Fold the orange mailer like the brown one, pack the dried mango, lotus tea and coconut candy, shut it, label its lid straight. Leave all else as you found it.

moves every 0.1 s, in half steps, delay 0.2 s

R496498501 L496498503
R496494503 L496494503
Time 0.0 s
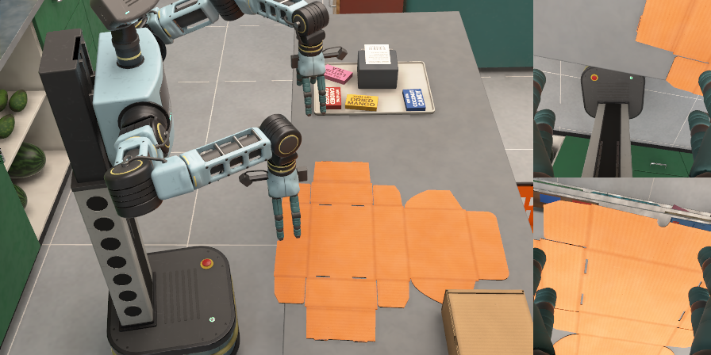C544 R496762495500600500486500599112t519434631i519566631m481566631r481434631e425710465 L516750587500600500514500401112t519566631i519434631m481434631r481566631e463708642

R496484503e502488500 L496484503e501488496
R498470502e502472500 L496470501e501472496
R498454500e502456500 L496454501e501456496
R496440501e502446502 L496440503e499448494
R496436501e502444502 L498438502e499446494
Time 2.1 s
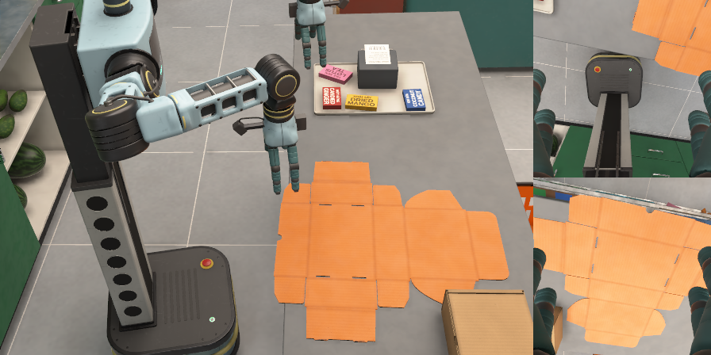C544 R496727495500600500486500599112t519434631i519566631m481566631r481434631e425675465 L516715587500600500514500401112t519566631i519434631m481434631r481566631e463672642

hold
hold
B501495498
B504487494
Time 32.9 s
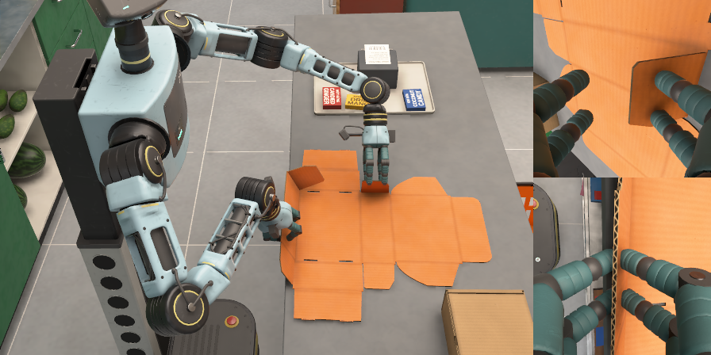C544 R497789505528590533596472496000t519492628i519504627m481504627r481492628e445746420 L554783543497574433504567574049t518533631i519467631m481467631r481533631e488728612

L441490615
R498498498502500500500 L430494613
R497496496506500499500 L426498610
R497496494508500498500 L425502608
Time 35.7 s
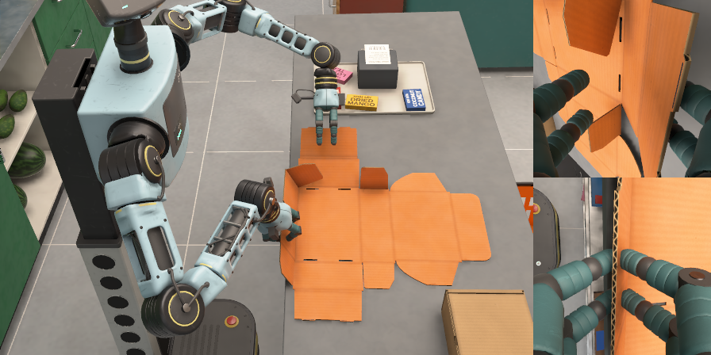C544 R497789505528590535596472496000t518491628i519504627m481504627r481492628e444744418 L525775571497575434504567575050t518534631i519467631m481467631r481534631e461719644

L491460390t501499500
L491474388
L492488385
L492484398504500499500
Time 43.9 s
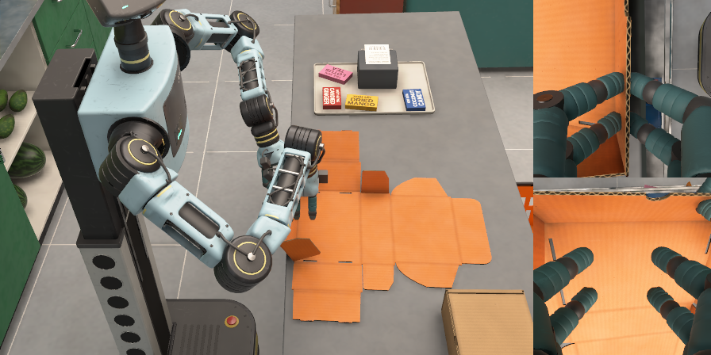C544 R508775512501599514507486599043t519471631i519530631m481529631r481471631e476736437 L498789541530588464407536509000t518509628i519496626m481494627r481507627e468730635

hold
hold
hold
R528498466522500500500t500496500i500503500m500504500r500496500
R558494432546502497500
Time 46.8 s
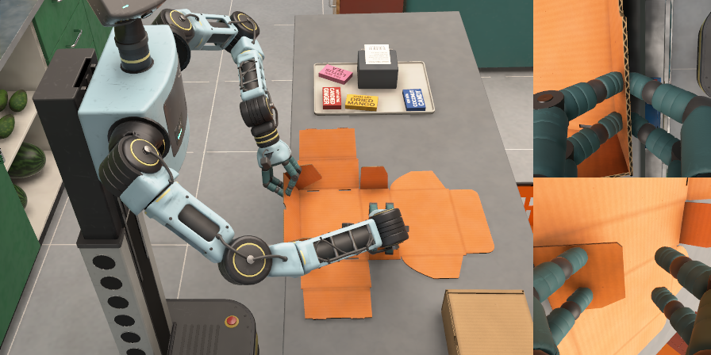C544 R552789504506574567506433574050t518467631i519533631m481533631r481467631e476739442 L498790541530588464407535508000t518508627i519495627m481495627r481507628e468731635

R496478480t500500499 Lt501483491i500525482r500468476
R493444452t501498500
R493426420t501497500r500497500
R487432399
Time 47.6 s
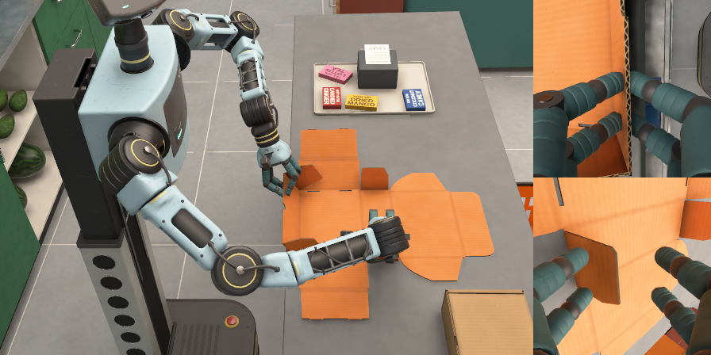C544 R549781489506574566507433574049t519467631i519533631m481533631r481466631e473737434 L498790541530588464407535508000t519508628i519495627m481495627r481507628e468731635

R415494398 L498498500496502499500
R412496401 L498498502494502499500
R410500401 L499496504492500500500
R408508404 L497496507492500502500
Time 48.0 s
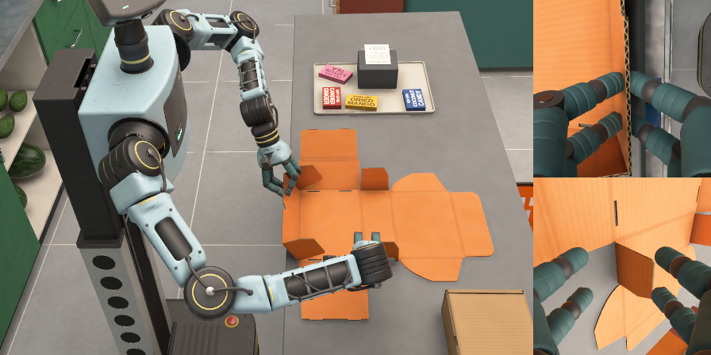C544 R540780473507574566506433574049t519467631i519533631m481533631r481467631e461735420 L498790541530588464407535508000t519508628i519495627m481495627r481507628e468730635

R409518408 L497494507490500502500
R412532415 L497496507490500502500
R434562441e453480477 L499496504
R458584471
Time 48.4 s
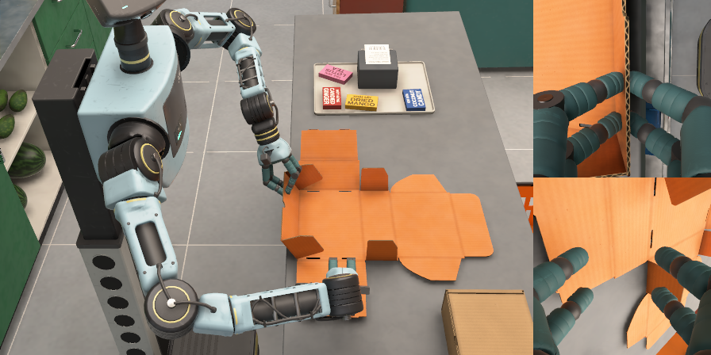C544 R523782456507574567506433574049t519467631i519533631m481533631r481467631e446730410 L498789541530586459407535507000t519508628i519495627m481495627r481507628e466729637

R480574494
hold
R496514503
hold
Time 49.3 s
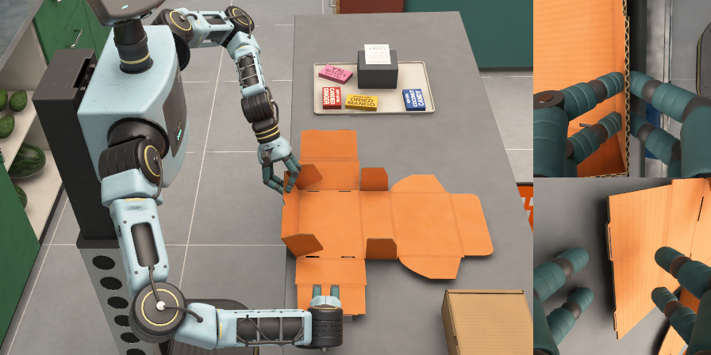C544 R516794450506574567506433574049t519467631i519533631m481533631r481467631e440730408 L498789542530586458407535506000t519508628i519495627m481495627r481507628e465728638

hold
hold
R498498502
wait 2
R499500518
R501500535
R501500549
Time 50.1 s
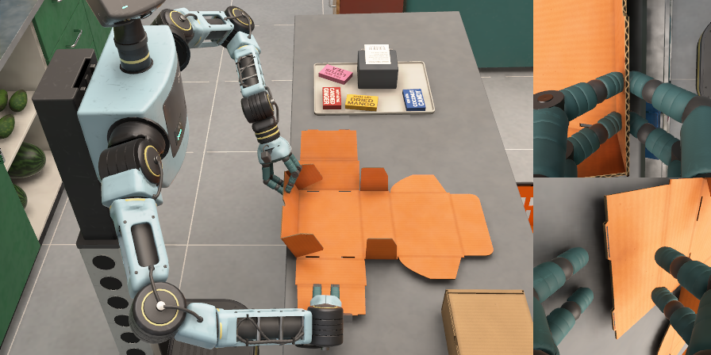C544 R516794450506574567506433574049t519467631i519533631m481533631r481467631e440730408 L498789542530586458407535506000t519508628i519495627m481495627r481507628e465728638

R502494553
R502466553 Lt499483490m501526482
R504432550
R504408552 L498502498504500499500
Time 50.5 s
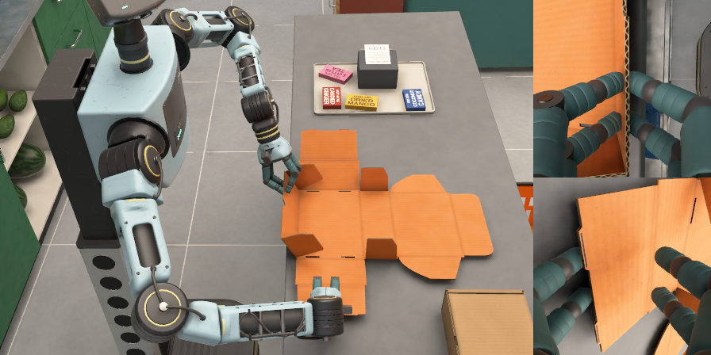C544 R517794457506574567506433574049t519467631i519533631m481533631r481467631e441731409 L498789542530586458407535506000t519508628i519495627m481495627r481507628e465728638

R503404558 L497504496508502498500
R503410569t499500500 L497506494512502498500
R505420578t499501500 L498506492512500498500
R505430591
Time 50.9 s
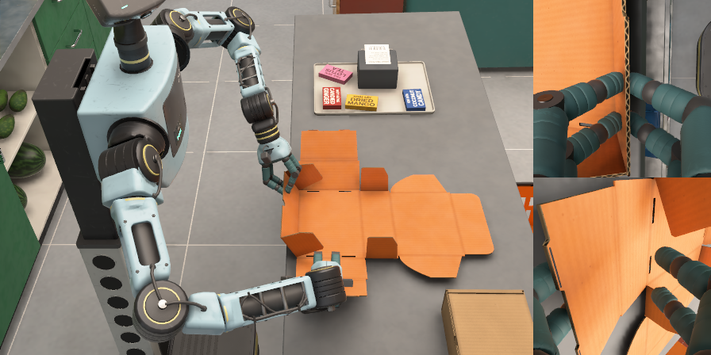C544 R518782465506575566506434574050t519466631i519533631m481533631r481467631e442729407 L498789541530586459407535506000t518508628i519495627m481495627r481507628e465729638

R507442600
R506454607
R507466611
R507480613e557526544 L498500500500502500500
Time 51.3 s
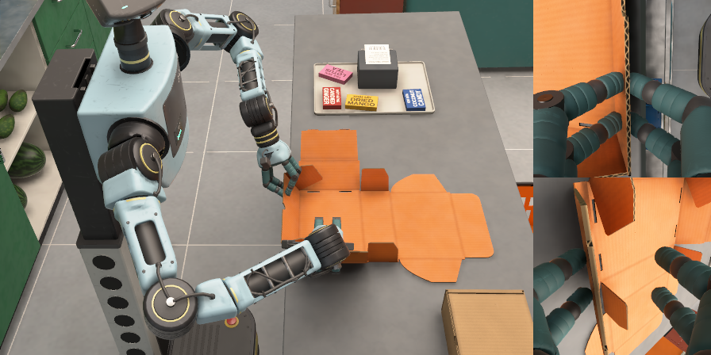C544 R519771477506575566506434574050t518466631i519533631m481533631r481467631e447730409 L498789540531588464407536508000t518508628i519495627m481495627r481507628e467731635

R509488610500502500500t501502500
R506476595492502500500
R504458573482500501500t501502501
R503442557474500501500
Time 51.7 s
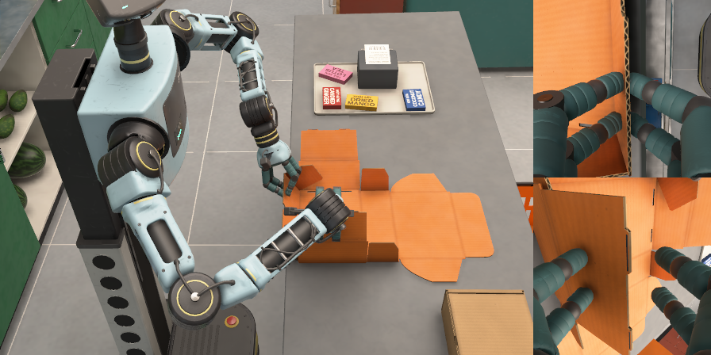C544 R521766497506575566507434574050t518466631i519533631m481533631r481467631e456734416 L498790540531588464407536508000t518508628i519495627m481495627r481507628e468731635

R506440544474502501500
R527458505485512499500
R553480459499524496500t499502499
R573498423509532494500
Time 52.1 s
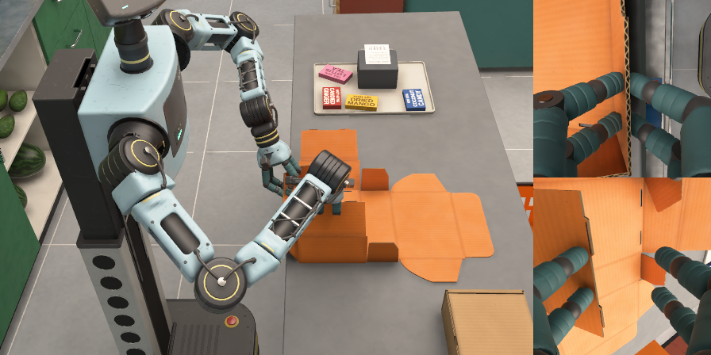C544 R522758508505582557508443582050t519467632i519533631m481533631r481467631e467733424 L498790540531588464407536508000t518508628i519495627m481495627r481507628e468731635

R579504405513534493500t500506499i500494499m500494500r500506500 L498500498
R581506403513536493500t500505500i500489500m500489500r500511500
R581508405513536493500t500505500i500495500
R585516410513536493500t500505500i500495500m500495500r500505500 Lt501483490r500468475
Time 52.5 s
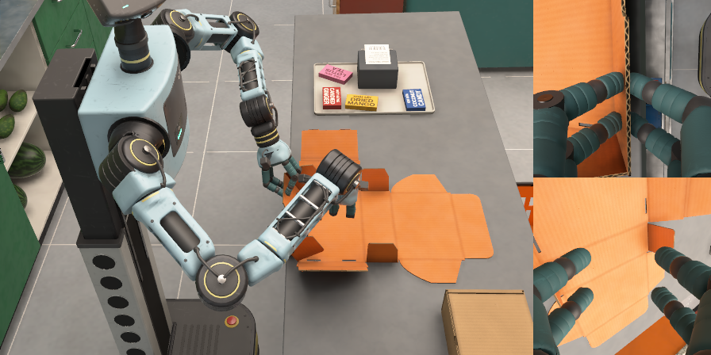C544 R532756499515581556518442579046t518470631i519532631m481532631r481468631e466731422 L498790541531588464407536508000t518508628i519495627m481495627r481507628e468731635

R585526414513536493500t500501500m500499500
R585544424513534493500t500507498i500488497m500490497r500510497
R583558435513534491500t500501500i500499500m500499500r500501500
R581572444511532494500t500507498i500490497m500490497r500510497
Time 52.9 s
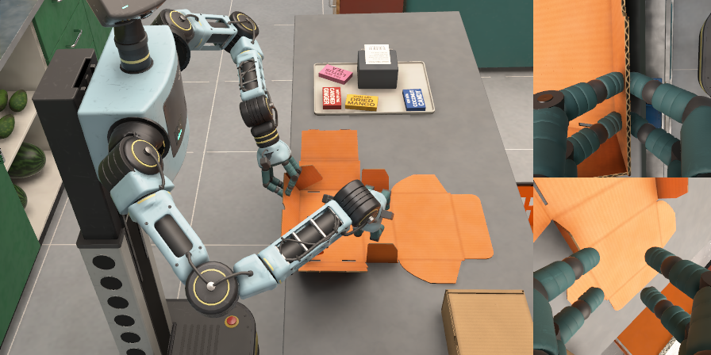C544 R545758486527577558530436571033t519476631i519525631m481523631r481476631e463731419 L498790540531588464407536508000t518508628i519495627m481495627r481507628e467731635

R580578448511530492500t500499501i500503501m500503501r500497501
R580582452509530494500
R577580455509528494500m500505502
R553558469505520495500
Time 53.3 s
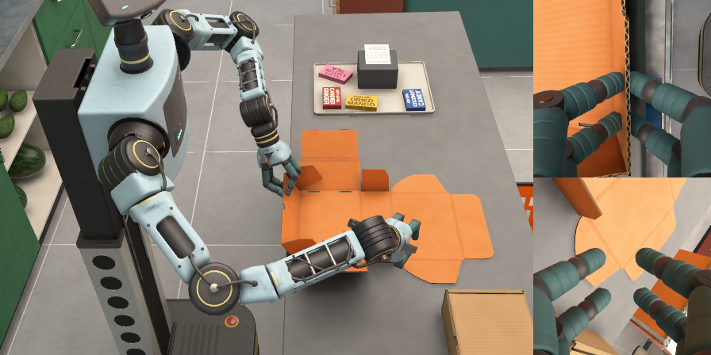C544 R561769474542571557541429558021t519481630i519517630m481517629r481483629e464735423 L498790540531588464407536509000t519508628i519495627m481495627r481507628e467731635

R528532484
hold
hold
R498500500500502500500
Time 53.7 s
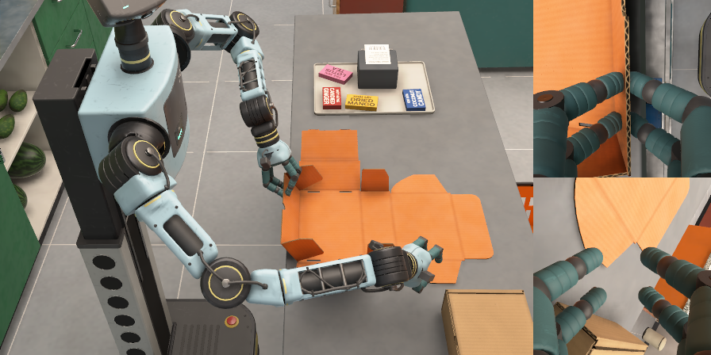C544 R572779467550567555546426549028t519478631i519522631m481522631r481479631e468738429 L498790540531588464407536509000t519508628i519495627m481495627r481507628e467731635

hold
hold
R508526509500496500500 L499498504494500501500
R517556515500492500500 L497496507490500502500
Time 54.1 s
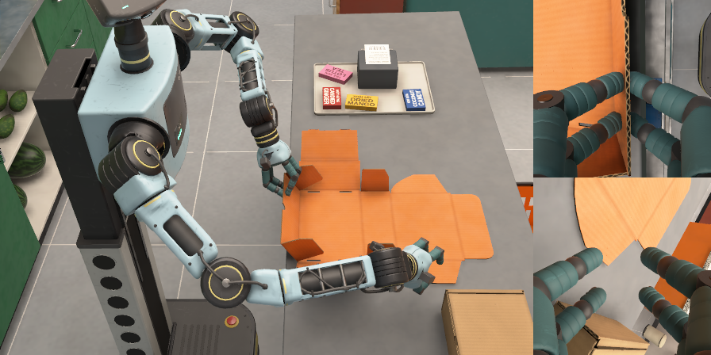C544 R572780467551567554546426549028t519478631i519522631m481522631r481478631e468738429 L498790540531588464407536509000t519508628i519495627m481495627r481507628e467731635

R518584517 L498494509486500501500
R511588516 L498492511484500501500
R503566528
R501534547
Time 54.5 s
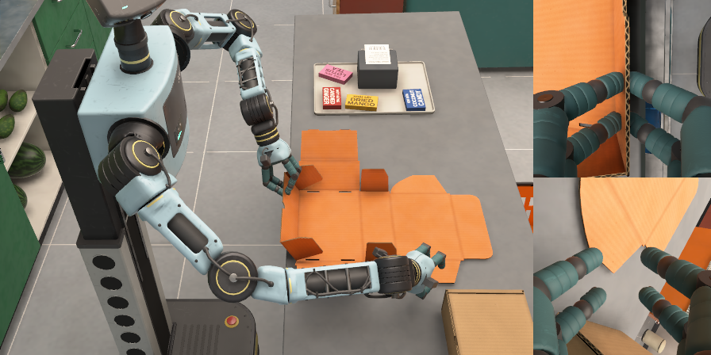C544 R574787469549567556544425550028t519478631i519522631m481522631r481478631e471739435 L498789541530587460407536507000t519508628i519496627m481494627r481507628e466730637

R500510561 L498498500
R500502563
R499500547 L499502496504500499500
R499498527 L499504494510500498500
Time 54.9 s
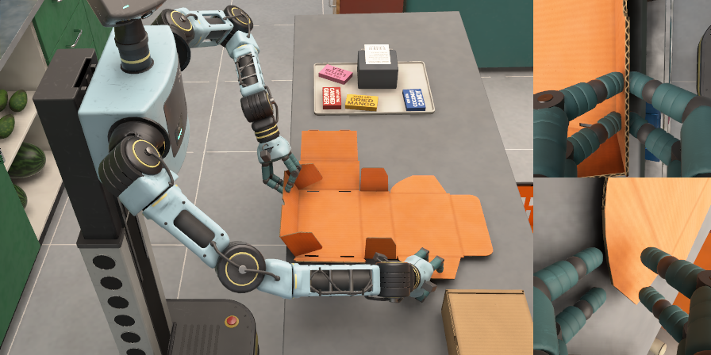C544 R575796475549567556544426550028t519478631i519522631m481522631r481478631e473741441 L498788542530585456407536505000t519508628i519496627m481494627r481507628e464728639

L498506490514500499500
L498506490514500499500t500487493i500519488m500520488r500474482
Rt500501500 L497504493510502500500t500495498i500507497m500507497r500490495
L497502496t500501500i500499500m500499500r500501500
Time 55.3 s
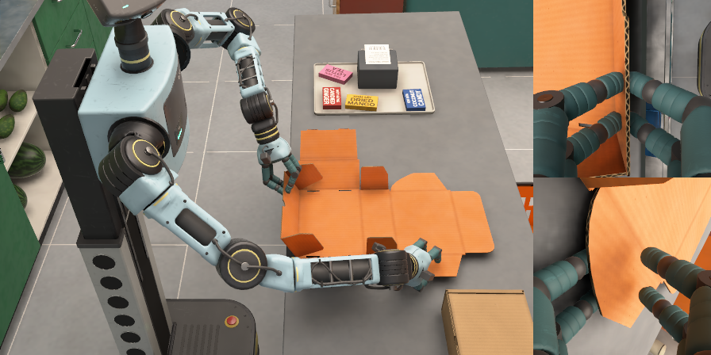C544 R576796481549567556544426550028t519477631i519522631m481522631r481478631e474742443 L498789541530586460407536507000t519508628i519495627m481495627r481507628e465730637

Lt500503500i500497500m500497500r500503500
hold
hold
L496494503
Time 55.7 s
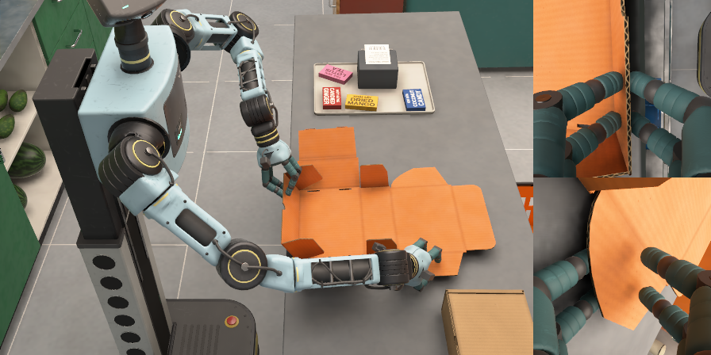C544 R576796481549567556544426550028t519478631i519522631m481522631r481478631e474742443 L498789541530588464407535509001t519510628i519493627m481493628r481510628e467731635

L485460515t500499500e497474517
L477426529504506499500e492454532
Rt500501500 L492420524512530498500e510444520
L516436511522558498500
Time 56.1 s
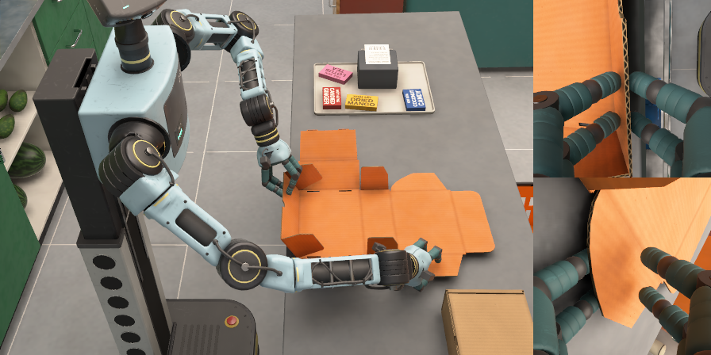C544 R576796481549567556544426550028t519478631i519522631m481522631r481478631e474742443 L498788541530588463407535509004t519511628i519492627m481491627r481511628e467730636

L544462494530580498500t500503501i500496501m500496501r500503501
L558478483535590499500t500505502i500493502m500494502r500505502
L563488478535594499500t500506502i500492503m500493503r500506502
L561490476535594499500t500505502i500494503m500494503r500505502
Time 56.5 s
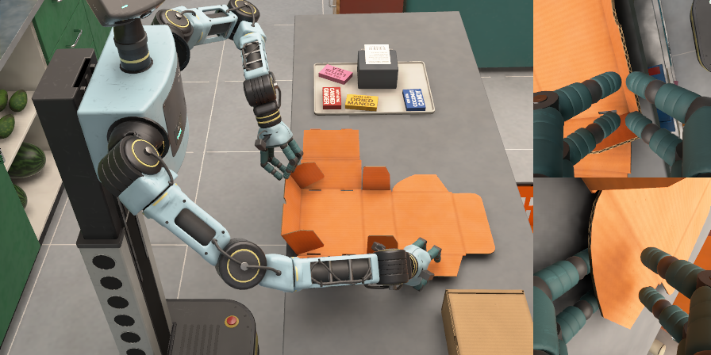C544 R575796481549567556544426550027t519478631i519522631m481522631r481478631e474742443 L497778544524590465411535529003t519510628i519492627m481491627r481511628e471722637

L559490476535594499500i500496502
L559492476536594499500r500502501
L561494476536594497500
L561502476534590497500m500499500
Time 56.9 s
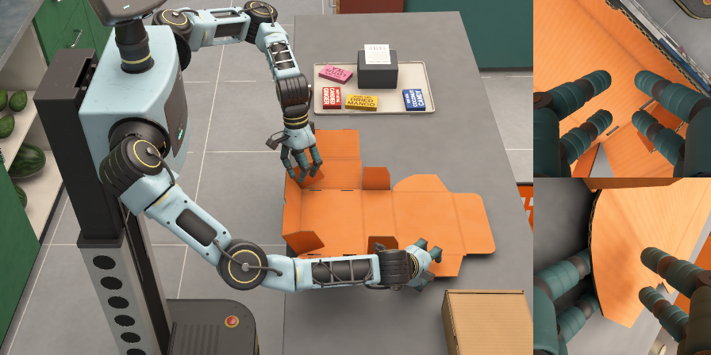C544 R576796481549567556544426550027t519478631i519522631m481522631r481478631e474742443 L509776541506597477445522580017t519517631i519484630m481484631r481517630e483719626

Rt500500499 L557534481526574499500
L554570485520554498500e526512426
L548604493510530498500e511532443
L540616498e503540453
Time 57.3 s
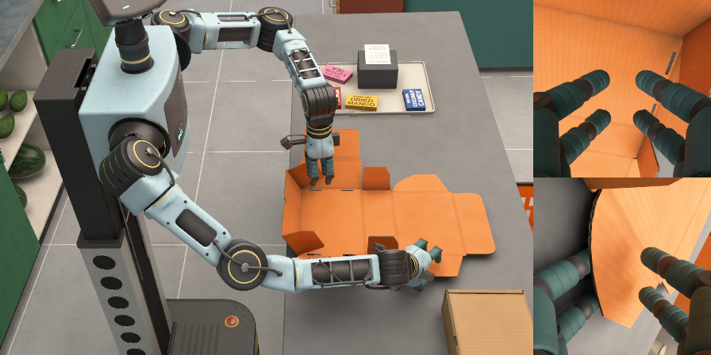C544 R576796481549567556544426550027t519478631i519522631m481522631r481478631e474742443 L519777537499600495492505600019t519518631i519483631m481483631r481517631e492716611

L525598501
L513568502
Rt500500501 L502546502499500496500
L498534502i500499500
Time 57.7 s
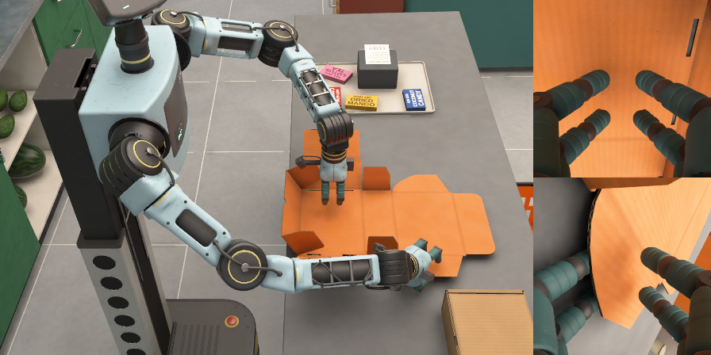C544 R576796481549567556544426550027t519478630i519522631m481522631r481478631e474742443 L527794536499600500506500600019t519518631i519483631m481482631r481517631e494721603

L496522501
hold
Li500499501m500499501
Lr500501501
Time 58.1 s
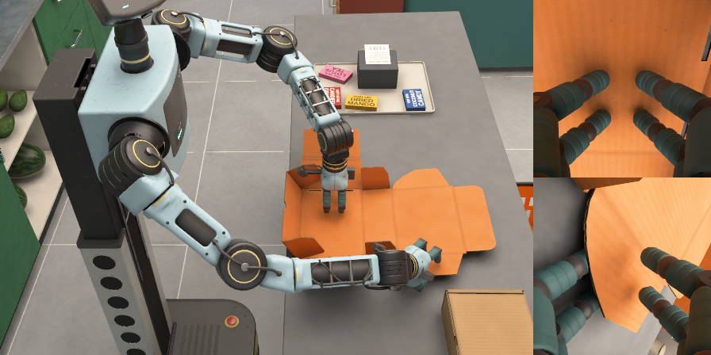C544 R575796481549567556544426550029t519476632i519522631m481522631r481478631e474742443 L527799536500600500506500600019t519518631i519483630m481483631r481517631e493724601

Rt500502499 Lt500501501
Rt500503499 Li500498501m500498501
R500494502496490491500
R504484501493474473500
R504468501487460456500 Li500497501m500497501r500501501
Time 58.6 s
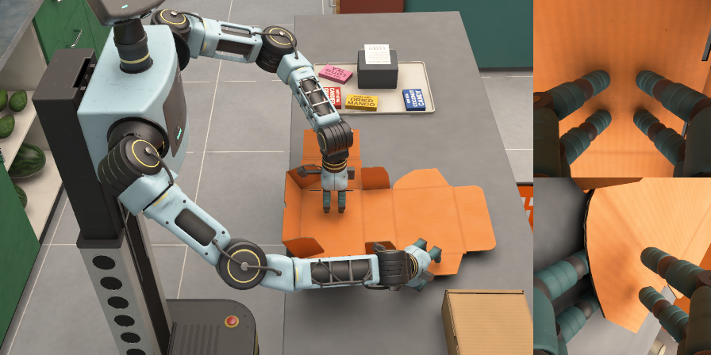C544 R576796481549567556544426550029t519477631i519522631m481522631r481478631e474742443 L527799536500600500506500600019t519518631i519483631m481483631r481518631e493724601

R504450501486450448500t500503499 Lt500501501
R496430501485448444500e493496477
R486416501485446444500 Lm500497501
R474408501485448444500 Lr500502501
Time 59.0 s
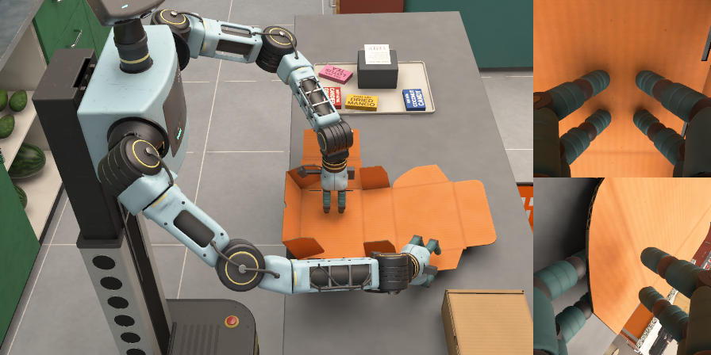C544 R576790481551559563513423562028t519477631i519522631m481522631r481478631e473742443 L527799536500600500506500600019t519518631i519483631m481483631r481517631e493724601

R464406501485448444500 Li500497501
R451408499485448446500t500504500 Li500496502m500496501
R441412499488450447500
R431422499488452449500 Lt500502501
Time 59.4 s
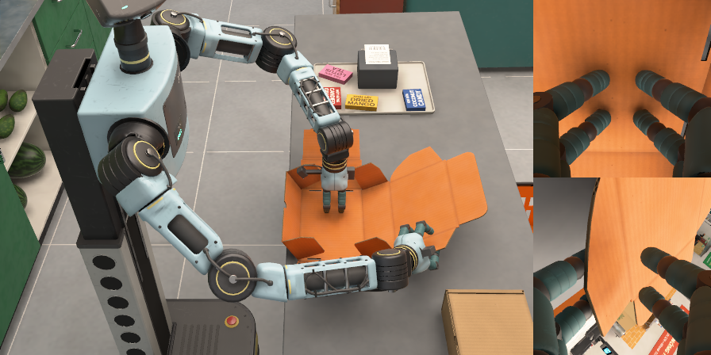C544 R572776481548549573470431566029t519477631i519522631m481522631r481478631e470742436 L527799536500600500506500600019t519518631i519483631m481483631r481517631e493724601

R421430501489452451500t500504499
R423446501483450454500t500502499i500495500m500495500r500505500 Lr500503501
R433464503478448461500t500501499
R446478506471446467500i500495500m500495500 Li500495501m500497501
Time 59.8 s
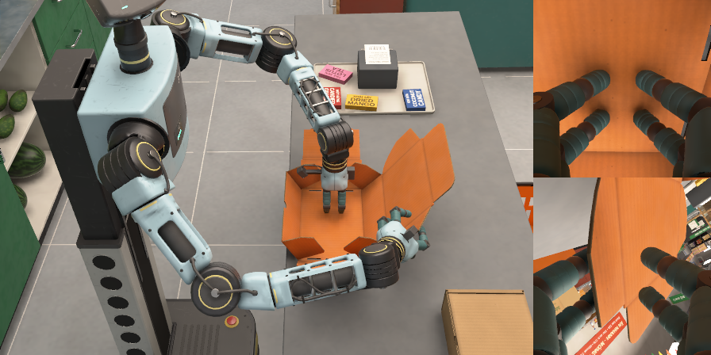C544 R561763481540542581435451558028t519478632i519522631m481522631r481478631e463743429 L527799536500600500506500600019t519518631i519483631m481482631r481518631e493724601

R453486509468444472500t500502500i500499500m500499500r500501500e519472490
R455490511466444472500t500512496i500485494m500484494r500516494 Li500494502
R455490509466446472500t500522491i500471484m500471484r500531484
R455490511466446472500t500526487i500464476m500464476r500538475
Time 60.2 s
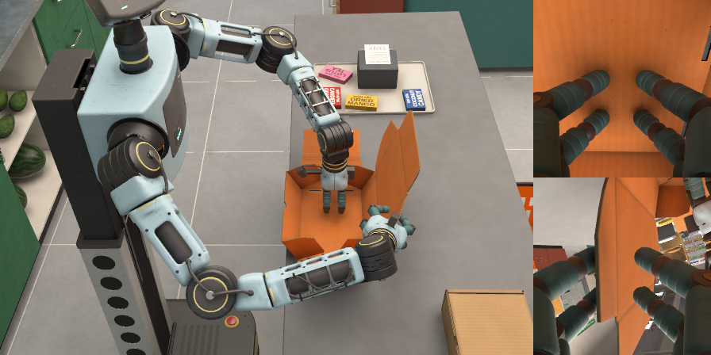C544 R551759482524550584412474540022t519479631i519517631m481517631r481481631e462741426 L527799536500600500506500600019t519518631i519483631m481482631r481518631e493724601

R455490511466446472500t500515492i500478486m500477484r500526483
R463490509471454477500t500515492i500479486m500477484r500526483
R477494507481470485500i500479485 Li500494502m500497502
R489500506489486494500i500477483 Li500493502
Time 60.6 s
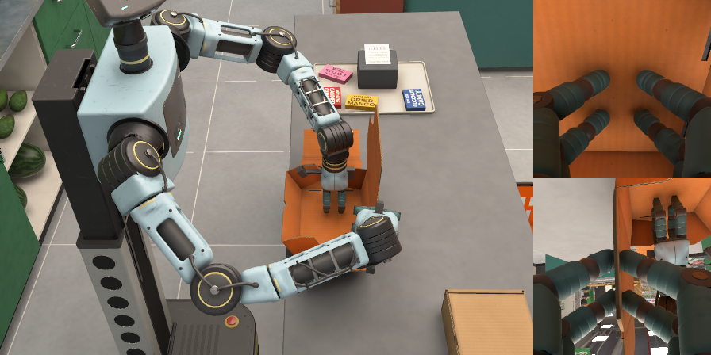C544 R544758483508562578401495515000t519490627i519504626m481505626r481492626e465736424 L527799535500600500506500600019t519518631i519483631m481482631r481518631e493724601

R497506507r500526483
R499508506
hold
Li500493501
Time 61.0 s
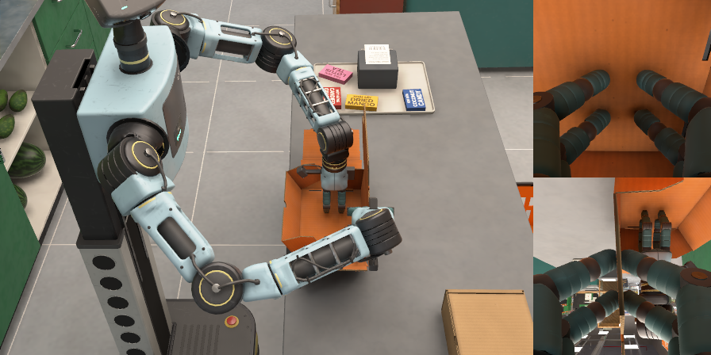C544 R541758483504566575400500505000t519491627i519504627m481505626r481492626e466735424 L527799535500600500506500600020t519519631i519483631m481482631r481518631e493724601

Rr500526484 Lm500496501
Ri500476482 Lr500502500
hold
Rt500512494i500479485m500480488r500523487 L497508505
Rt500508496i500484489m500485492r500517491 L497480507r500501500
Rt500506497i500488492m500489495r500513494 L495448507500500500500i500496501m500496501
Rt500504498i500490494m500491497r500511496 L497414507500502500500t500500499i500500501m500498501r500499500
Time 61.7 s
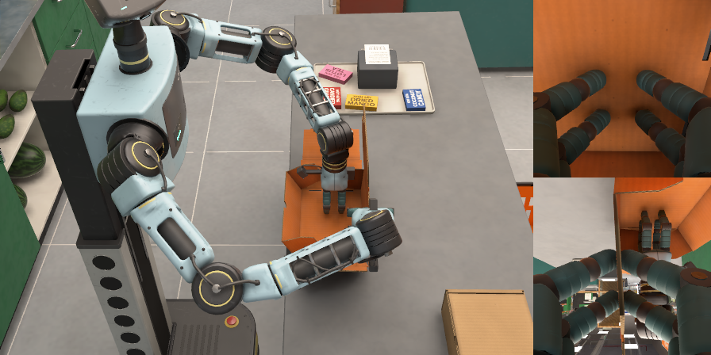C544 R541758483504565576400500505000t519491627i519504627m481505625r481493626e466735424 L527799535500600500506500600022t519518631i519480631m481482631r481519631e493724601

Rt500502499i500492495m500494498r500509497 L494398509t500505499i500498499m500495499r500505500
Rt500501499i500493495m500494498r500508497 L489398516506502501500t500510500i500494499m500492499r500509500e508450519
Rt500501500i500494496m500495498r500507498 L485406529514500499500t500509500
Rt500501500m500496499 L486428545524500499500
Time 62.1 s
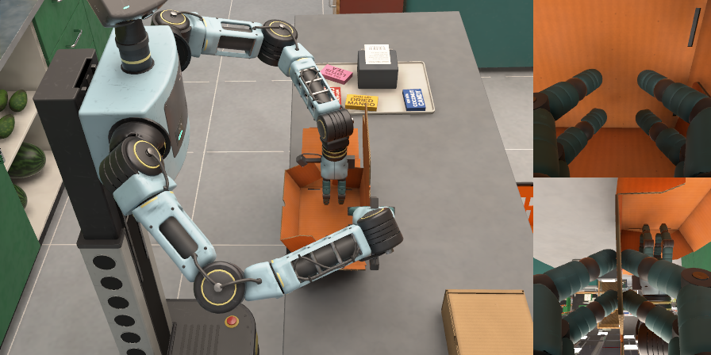C544 R542758484504566575400500505000t519490627i519505627m481506626r481491627e466735424 L527788537500600500507500600027t519520631i519477632m481479632r481520631e494720604

Rt500501500i500495497m500497499r500506498 L489456559532500498500
Ri500496497r500506498 L492498565536500499500
L494536562532500498500
Rm500497499r500505498 L495574548522500500500
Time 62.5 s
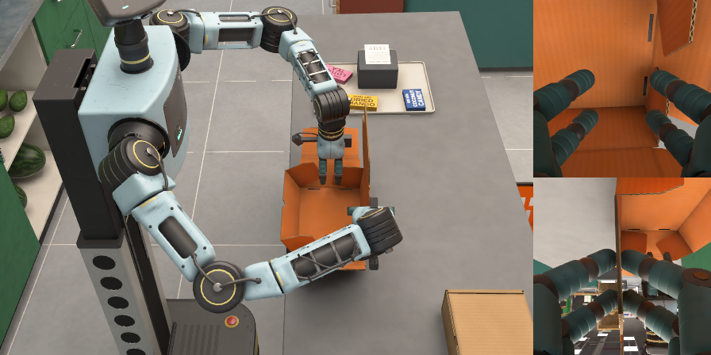C544 R542758484504566575400500505000t519489628i519505627m481506627r481491627e466735424 L525775543501599511507489599041t519529631i519471631m481472631r481528631e495712607

Ri500496498 L496592533t500494500i500506500m500506500r500494500
Rt500500499m500498499 L497574517496500501500t500488500i500512500m500512500r500488500
L499542506484500501500t500488500i500512500m500512500r500488500
Rr500505499 L498516500476500501500t500497499i500505499m500506499r500494499
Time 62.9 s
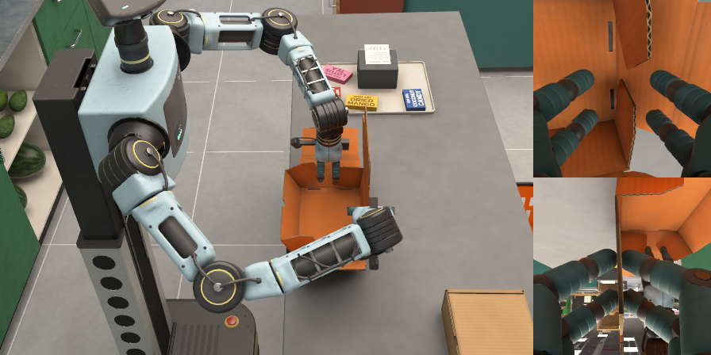C544 R542758484504567574400500505000t519489628i519506626m481506627r481491627e466735424 L525782551502597525507475597042t519529631i519471631m481471631r481529631e494715607

Ri500498499m500497498r500506498 L498504498476500501500t500497500i500504500m500504500r500496500
Rt500500501m500497499 L498500498482500499500t500496499i500506498m500506498r500494498
Lt500498500i500502500m500501500r500498500
Lt500497499i500506498m500506498r500494498
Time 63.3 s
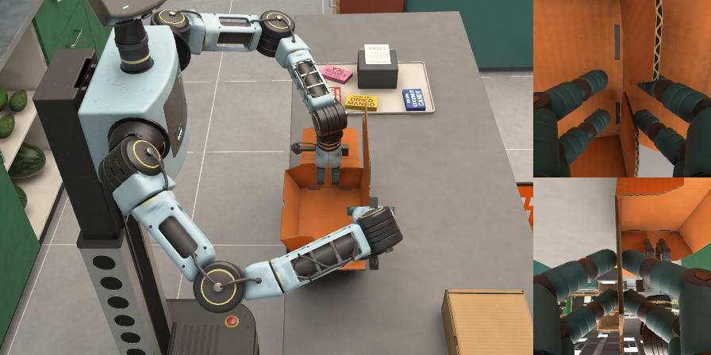C544 R542758484504567574400500505001t519489627i519506626m481506627r481491627e466735424 L524790552501599517507483598021t519518631i519481631m481482631r481518631e492718611

Ri500497499 Lt500497501i500503501m500503501r500497501
Lr500496501
Lt500497501i500502501m500502501r500497501
Lt500495500i500504500m500504500r500495500
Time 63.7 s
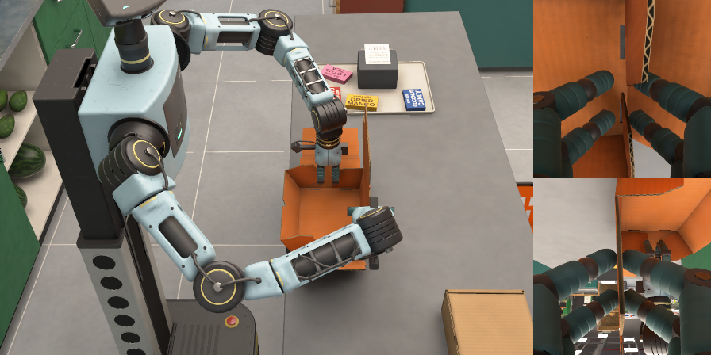C544 R542758484504567574400500505001t519489628i519506627m481506627r481491627e466735424 L524790551501599511507489599011t519514630i519487630m481487630r481513630e491718613

Lt500494500i500505500m500505500r500494500
Lt500494500m500505500
Lt500495500i500504500m500505500r500499500
Lt500497499i500503499m500503499r500496498
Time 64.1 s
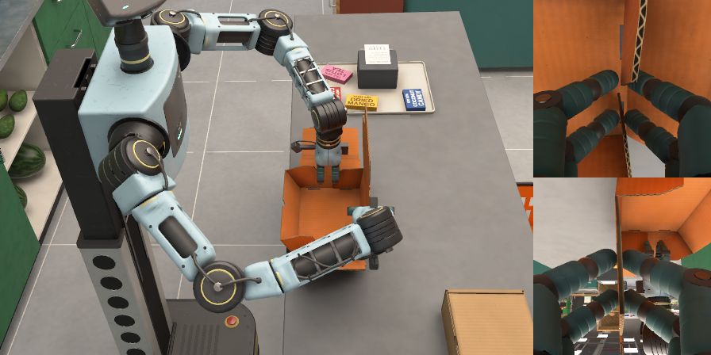C544 R542758484504567574400500505001t519489628i519506627m481506627r481491627e466735424 L524790551501599511507489599003t519509631i519490631m481491631r481509631e491718613

Lt500494497i500510496m500509496r500489495
Lt500491494i500515492m500514492r500482491
L500502500t500490494i500517491m500516491
L502516498m500515492r500483491e504504489
L505532493498500500500i500515492e505508483
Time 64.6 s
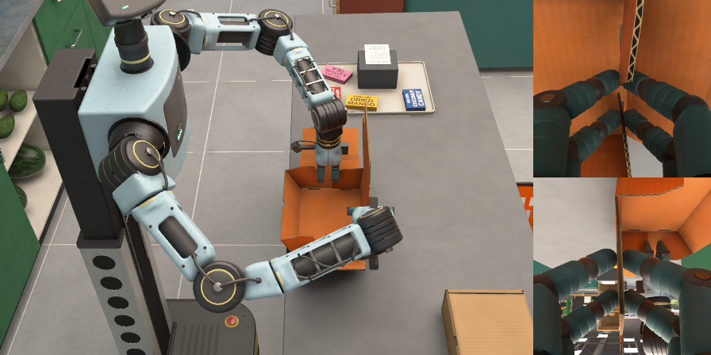C544 R542758484504567574400500505001t519489628i519506627m481506627r481491627e466735424 L524790551501599511507489599000t519506631i519492631m481493631r481507631e491718613

L505546485i500514493r500484492
L506558480494500501500
L508564478492500502500
L506560478492500502500
